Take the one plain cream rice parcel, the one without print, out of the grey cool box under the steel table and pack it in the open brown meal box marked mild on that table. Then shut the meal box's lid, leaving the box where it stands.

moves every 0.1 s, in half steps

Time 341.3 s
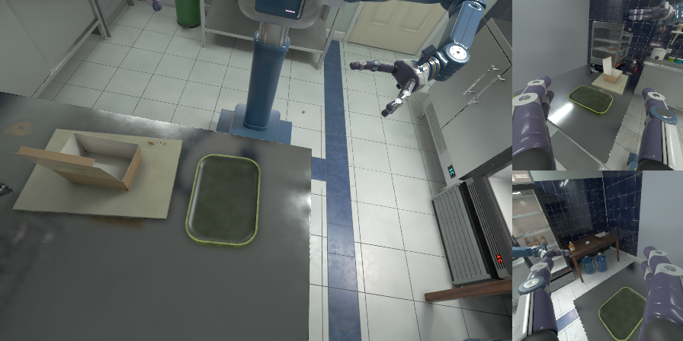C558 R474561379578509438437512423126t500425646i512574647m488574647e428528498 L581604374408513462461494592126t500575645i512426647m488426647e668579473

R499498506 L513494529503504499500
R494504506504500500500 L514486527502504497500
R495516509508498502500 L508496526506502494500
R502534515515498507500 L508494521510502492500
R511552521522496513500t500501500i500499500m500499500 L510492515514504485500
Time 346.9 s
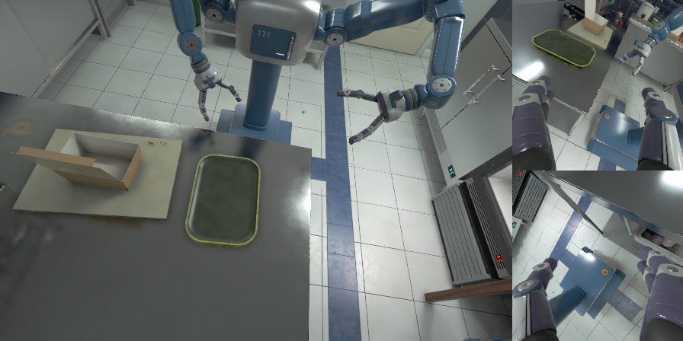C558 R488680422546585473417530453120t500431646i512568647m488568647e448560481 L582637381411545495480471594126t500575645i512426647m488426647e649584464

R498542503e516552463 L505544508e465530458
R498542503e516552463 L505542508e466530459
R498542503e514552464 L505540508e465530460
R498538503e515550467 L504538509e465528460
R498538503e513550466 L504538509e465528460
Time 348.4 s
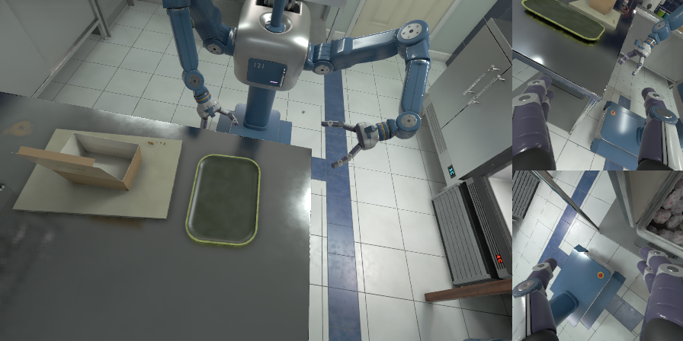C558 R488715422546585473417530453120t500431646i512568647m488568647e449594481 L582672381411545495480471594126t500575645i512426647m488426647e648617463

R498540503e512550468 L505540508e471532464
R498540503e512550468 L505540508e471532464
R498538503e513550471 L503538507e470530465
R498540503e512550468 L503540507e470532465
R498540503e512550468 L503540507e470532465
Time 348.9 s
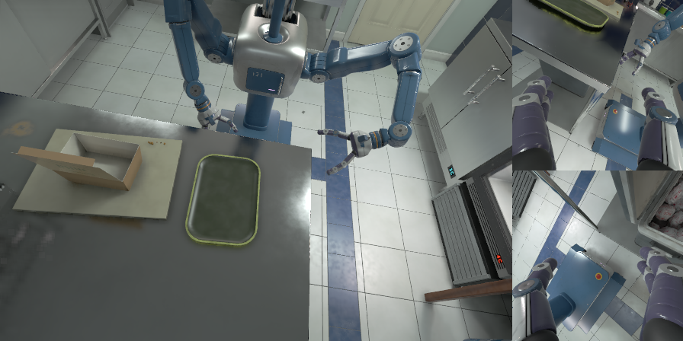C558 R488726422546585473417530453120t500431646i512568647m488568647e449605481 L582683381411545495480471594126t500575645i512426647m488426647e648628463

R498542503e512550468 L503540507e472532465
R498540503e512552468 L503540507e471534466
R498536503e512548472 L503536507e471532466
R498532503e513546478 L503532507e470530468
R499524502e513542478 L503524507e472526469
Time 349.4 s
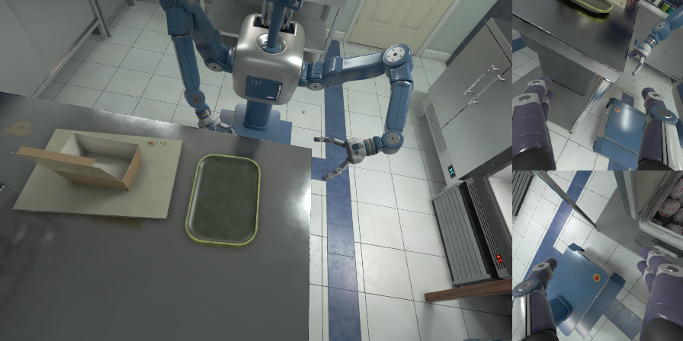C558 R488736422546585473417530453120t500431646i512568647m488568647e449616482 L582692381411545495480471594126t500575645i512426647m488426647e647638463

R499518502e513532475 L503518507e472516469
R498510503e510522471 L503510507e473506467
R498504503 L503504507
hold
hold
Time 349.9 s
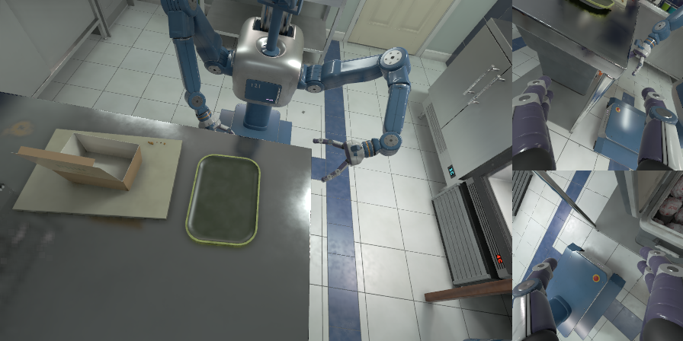C558 R488738422546585473417530453120t500431646i512568647m488568647e450619482 L582694381411545495480471594126t500575645i512426647m488426647e647642463

hold
hold
R498502503 L503502507
R498510503e504522470 L503510507e475504468
R498522503e506534471 L503524507e475518468
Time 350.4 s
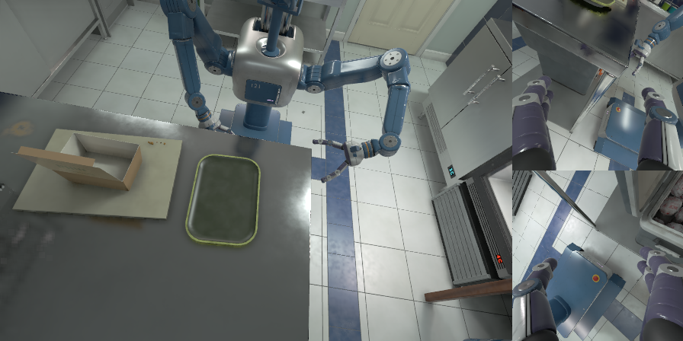C558 R488740422546585473417530453120t500431646i512568647m488568647e450620482 L582696381411545495480471594126t500575645i512426647m488426647e647642463

R498536503e509546470 L503536507e473530467
R499546502e509552461 L503546507e474536466
R499552502e509556459 L503552507e475538464
R499548502e508554463 L503548507e476538467
R498542503e509552470 L504542505e475536468
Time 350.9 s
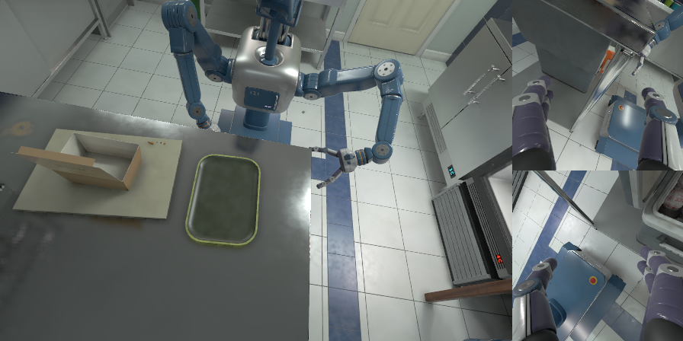C558 R488752422546585473417530453120t500431646i512568647m488568647e449631480 L582709381411545495480471594126t500575645i512426647m488426647e647653462

R498538503e509550473 L503538507e473534467
R498540503e510552471 L501540505e475534468
R499542502e510550471 L501540505e475534468
R499544502e510552468 L504544505e475536468
R499540502e510550471 L503540507e476536469
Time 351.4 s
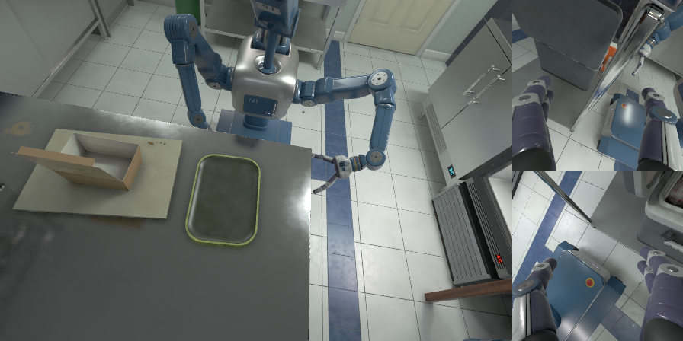C558 R488763422546585473417530453120t500431646i512568647m488568647e449643480 L582720381411545495480471594126t500575645i512426647m488426647e647665462

R498538503e509550473 L503540507e476536469
R498538503e509550473 L501538505e476534469
R498540503e508550472 L502540504e476536469
R499536502e510548476 L502536504e475534471
R499524502e512540484 L503524507e476528474
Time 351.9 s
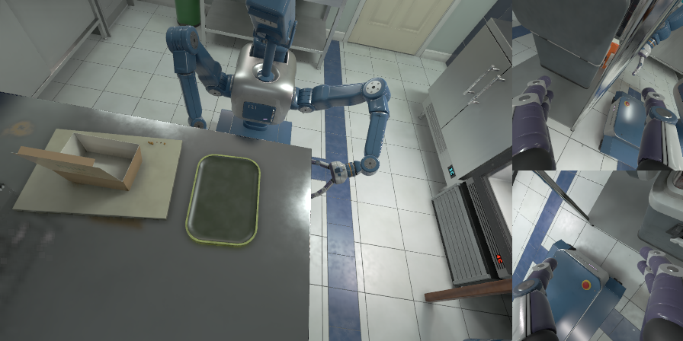C558 R488773422546585473417530453120t500431646i512568647m488568647e449653481 L582730381411545495480471594126t500575645i512426647m488426647e647675462

Re510526483
hold
hold
hold
hold
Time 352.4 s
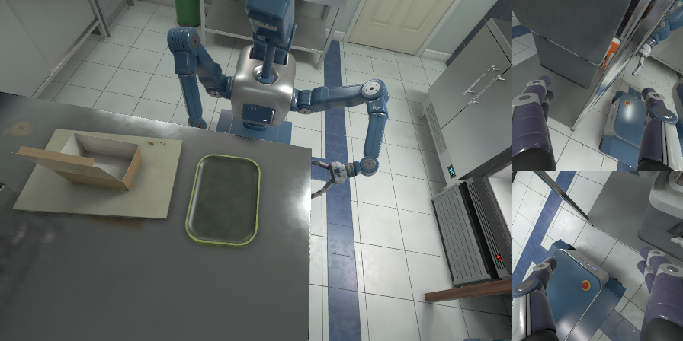C558 R488774422546585473417530453120t500431646i512568647m488568647e450655482 L582731381411545495480471594126t500575645i512426647m488426647e646677462

R490496489499502502500
R479492476496502502500
R464488455492504505500
R448484436490506505500
R436482424487506506500
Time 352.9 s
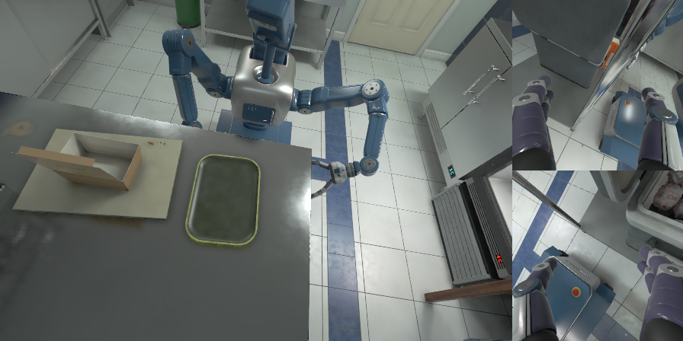C558 R480772410542584467415525454120t500431646i512568647m488568647e445658481 L582731381411545495480471594126t500575645i512426647m488426647e646677462

R428484422487508506500
R425490422490510505500
R425494422491512504500
R423502423493514503500
R423510426495514501500
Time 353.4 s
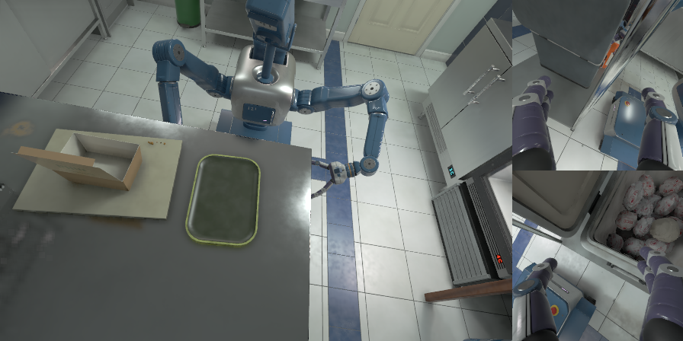C558 R463771390537583458410519460120t500431646i512568647m488568647e436665476 L582731381411545495480471594126t500575645i512426647m488426647e646678462

R423522430496514500500
R421532434496514502500
R423542442497514505500
R427552447498510508500
R431562451497506510500
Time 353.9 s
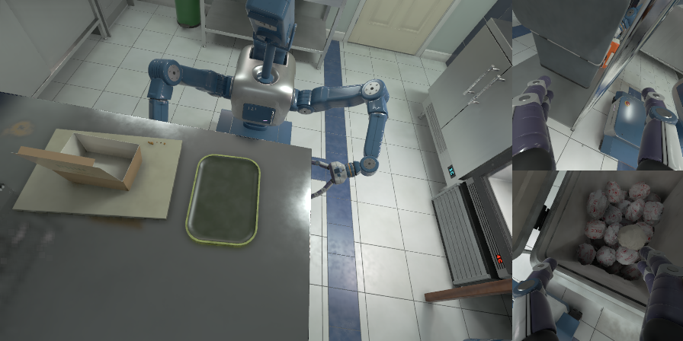C558 R441782371529583452406516469120t500431646i512568647m488568647e432677463 L582731381411545495480471594126t500575645i512426647m488426647e647678462

R440566457496502514500
R454566460494498517500
R467560466491496518500
R482546475492494514500
R492530486494496510500
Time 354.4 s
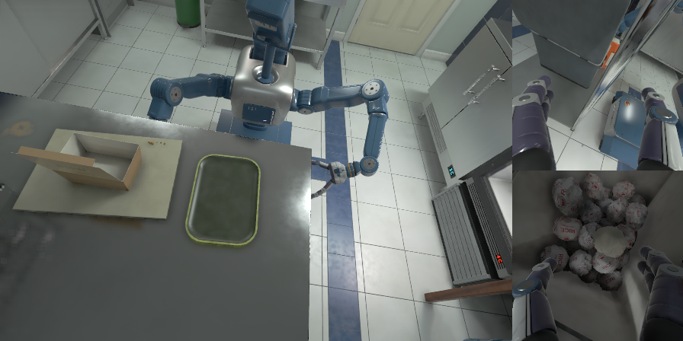C558 R432797362521584449406503467120t500431646i512568647m488568647e434690451 L582731381411545495480471594126t500575645i512426647m488426647e646678462

R499512495496498507500
R500502500
hold
hold
hold
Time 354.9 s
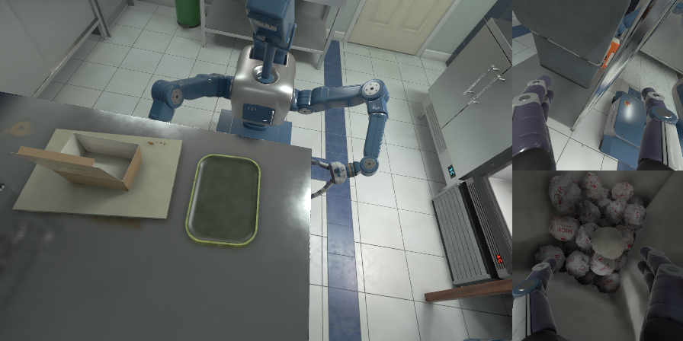C558 R431799361519583448406500466120t500431646i512568647m488568647e435691449 L582731381411545495480471594126t500575645i512426647m488426647e646677462

R498506496498502499500t500501500
R496518491t500503500i500497500m500497500
R494534480500506500500t500504501i500498501m500498501
R491546472500508500500t500504500i500497500m500497500
R492552467498508499500t500499500i500501500m500501500
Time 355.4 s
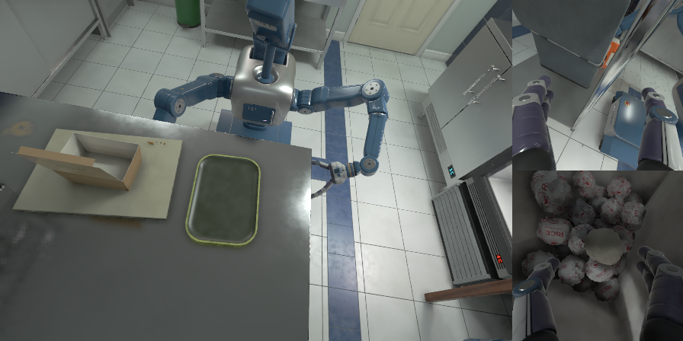C558 R430807355517583447405501470114t500435646i512565647m488565647e437698444 L582731381411545495480471594126t500575645i512426647m488426647e646678462

R494552468497508501500t500502501i500498500m500498500
R498546473t500500499i500502499m500502499
R502540478499504502500t500503500i500498500m500498500
R505538480i500497499m500497499
R506532483i500499500m500499500
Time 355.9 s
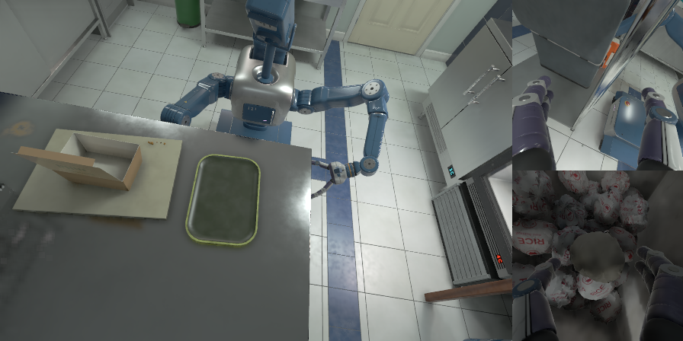C558 R430818348515583447404500473110t500436646i512563647m488563647e442712437 L582731381411545495480471594126t500575645i512426647m488426647e646678462

R507524488t500505501i500496501m500496501
R504514493t500501500i500499500m500499500
R503506499t500503501i500496501m500496501
Rt500497499i500502499m500502499
Rt500502500i500499500m500499500
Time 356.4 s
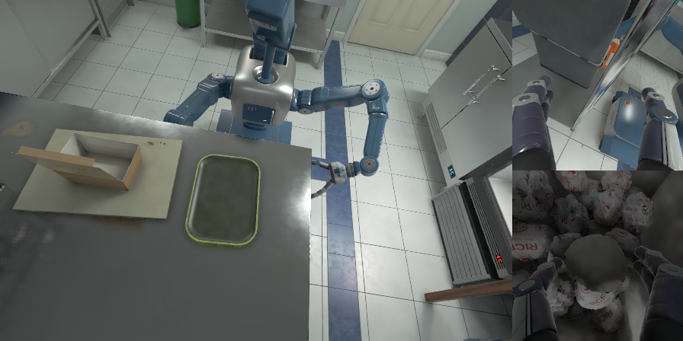C558 R430821346515583446404500473107t500438646i512562647m488562647e444717435 L582731381411545495480471594126t500575645i512426647m488426647e646678462

Rt500503499i500497499m500497499
Rt500511499i500489499m500489499
Rt500510499i500489499m500489499
Rt500508500i500489500m500489500
Rt500505500i500494500m500494500
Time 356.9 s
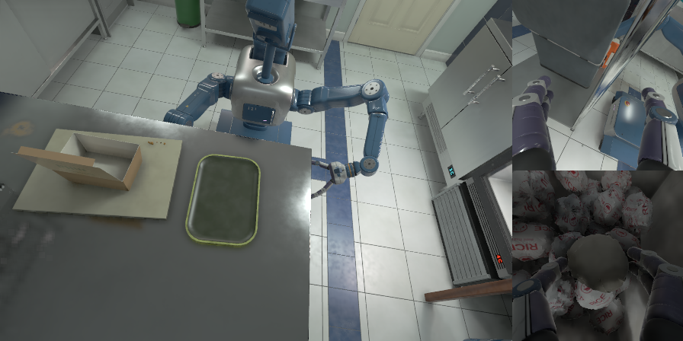C558 R430821346515583446404500473087t500448645i512551646m488552646e444717435 L582731381411545495480471594126t500575645i512426647m488426647e646678462

Rt500501500i500499500m500498500
Rt500499500i500496500m500495500
Rt500504500i500492500m500491500
Rt500508500i500490500m500489500
Rt500510500i500491500m500489500
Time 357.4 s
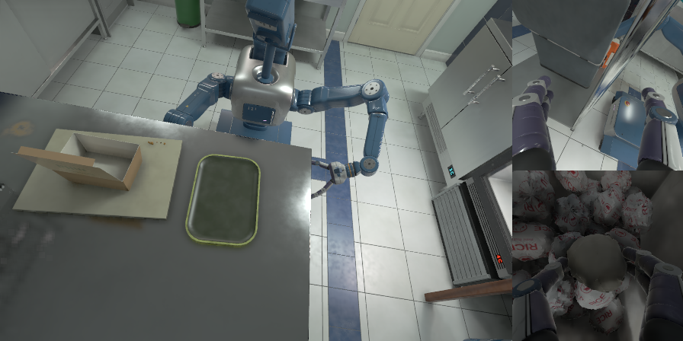C558 R430821346515583446404500473077t500450645i512542646m488545646e444717435 L582731381411545495480471594126t500575645i512426647m488426647e646678462

Ri500492500m500490500
Rt500506500i500495500m500492500
Rt500504500m500494500
Rt500503500
Ri500497500
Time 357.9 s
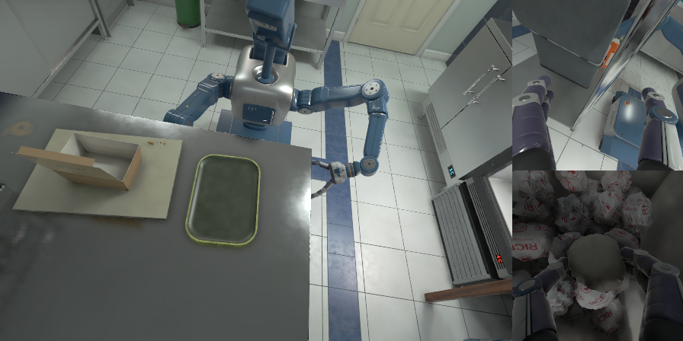C558 R430821346515583446404500473073t500451645i512540647m488543647e444717435 L582731381411545495480471594126t500575645i512426647m488426647e646678462

Rt500502500i500498500m500495500
R504498505m500496500
Rt500502500
Rt500502500
Ri500499500
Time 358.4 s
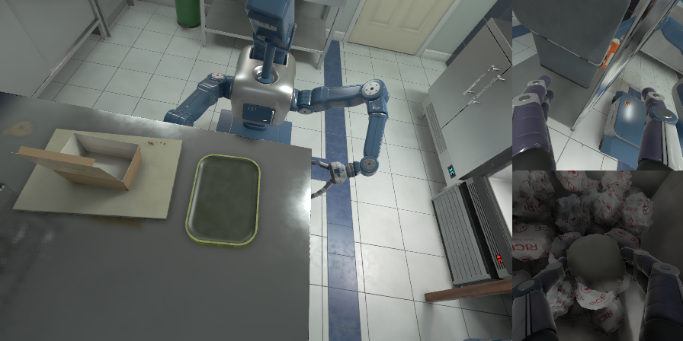C558 R430822345515583446404500473074t500450645i512540647m488543647e444717435 L582731381411545495480471594126t500575645i512426647m488426647e646678462

Rt500502500m500496500
R500492507t500505501i500496500m500494500
R501482510497496501500t500509500i500493499m500491499
R500464516496492502500t500511500i500492499m500490499
R500440523494488506500m500490499
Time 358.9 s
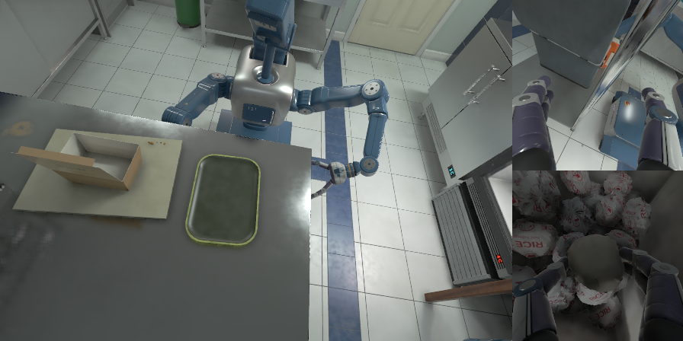C558 R430817347516582446405498469070t500452646i512538646m488541646e443714436 L582731381411545495480471594126t500575645i512426647m488426647e646678462

R500418531491484506500t500510499i500493499m500490499
R506408536490482505500
R513402541491482504500t500510500
R522396546490482501500t500510500i500493500m500491500
R533394550490482501500m500491500
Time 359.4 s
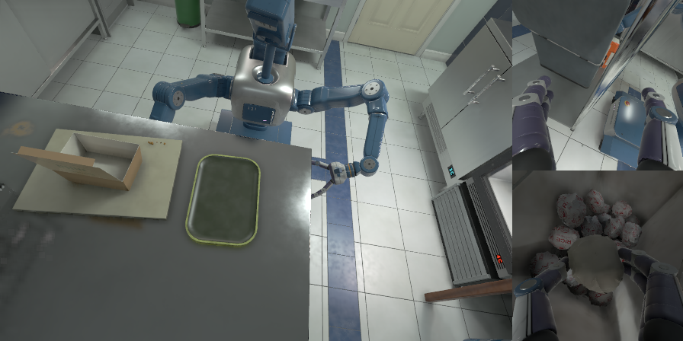C558 R433796355521579442410491457066t500454645i512536646m488539646e436692448 L582731381411545495480471594126t500575645i512426647m488426647e646677462

R542402554492486498500m500491499
R554410558495488497500t500510499i500493499m500491499
R561418562500488496500m500491499
R566432568503490495500m500491499
R569446575506492494500i500493499
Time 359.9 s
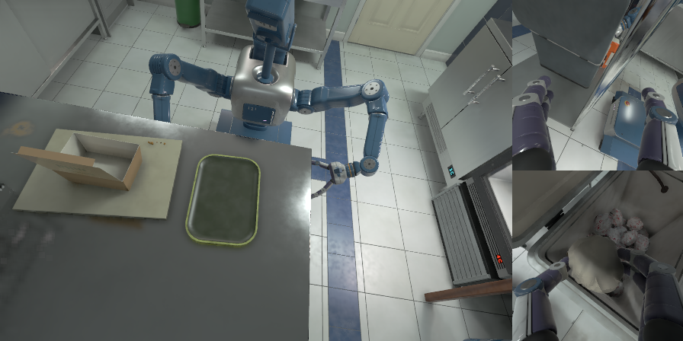C558 R449773372529576442415492447064t500456645i512535646m488538647e433674467 L582731381411545495480471594126t500575645i512426647m488426647e646677462

R573460581510494495500m500490499
R573472584513494494500t500510499
R576484590516494493500
R574496594519496492500
R571506594520498491500i500493499
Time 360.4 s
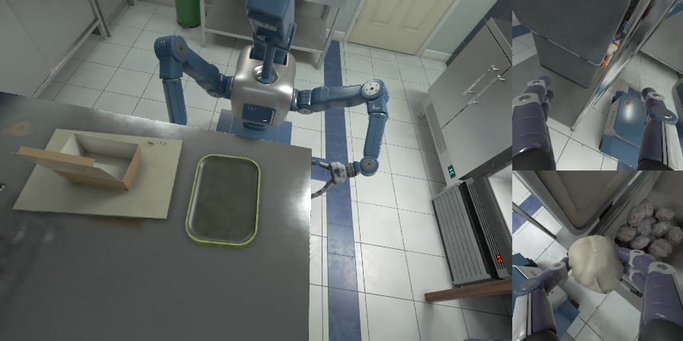C558 R467769392535580451417502444063t500456645i512534646m488537647e438663479 L582731381411545495480471594126t500575645i512426647m488426647e646677462

R568512592520500491500
R566516591521500492500
R563518589521500492500
R554516577519500492500
R539512556514500492500
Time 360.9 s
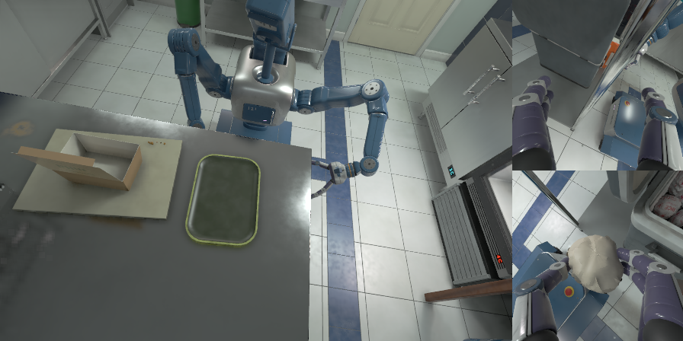C558 R485774416540585466418517446062t500456645i512533646m488537647e450656481 L582731381411545495480471594126t500575645i512426647m488426647e646677462

R521504531508500495500
R510502515
Rt500510499
hold
hold
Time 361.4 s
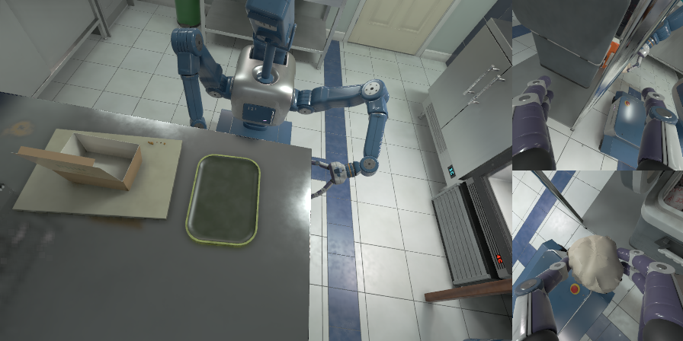C558 R487774418542585468418520446062t500456645i512533646m488537647e453655481 L582731381411545495480471594126t500575645i512426647m488426647e646677462

R499496502
R501490503e512502472 L502492504e478488470
R501484503e512494472 L502484504e478480470
R499478502m500490499e509488470 L503478507e478474470
R499472502e509482470 L503472507e480468471
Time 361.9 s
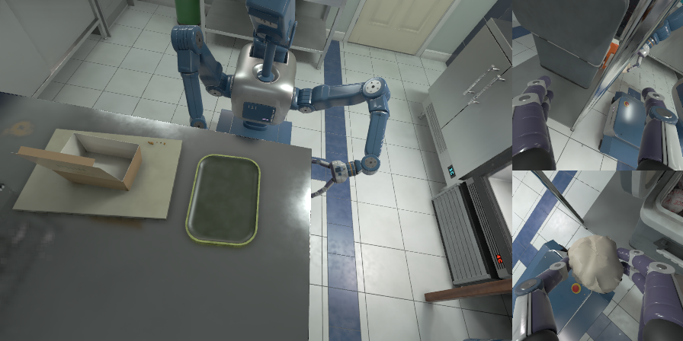C558 R487771418542585468418520446062t500456645i512533646m488537647e454652481 L582728381411545495480471594126t500575645i512426647m488426647e646675462

R499464502e509476470 L501466505e478462470
R500458504e508468472 L501458505e478454470
R498452503500500500500e508464475 L503452507e477450472
R498448503e511462478 L503448507e477448472
R499444502e511462481 L503446507e474448473
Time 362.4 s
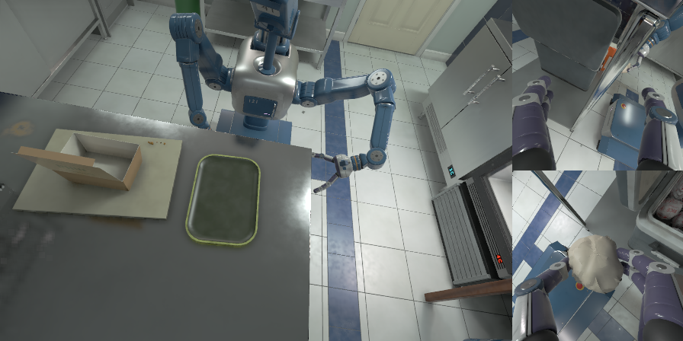C558 R487760418542585468418520446061t500456645i512533646m488537647e454642482 L582716381411545495480471594126t500575645i512426647m488426647e647665463

R501446503e511462478 L503448507e475448471
R499452502e510464471 L503452507e476450469
R498458503e508466467 L504458505e477452468
R499454502e509464470 L502454504e475448468
R500454504e510464468 L501456505e475450468
